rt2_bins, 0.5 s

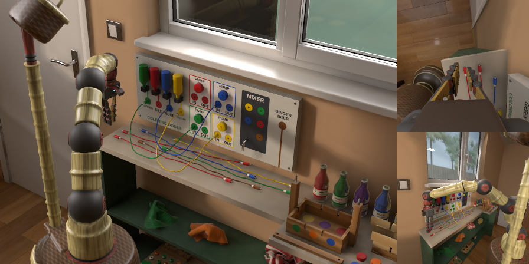R 403 603 96, -2 4 -100, 97 26 -1, 20. Base. Camera -512 -1530 1346, 47 73 -50, 84 -54 0

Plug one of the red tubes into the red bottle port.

0 126 131 103 121 125 150 217 128 128 128
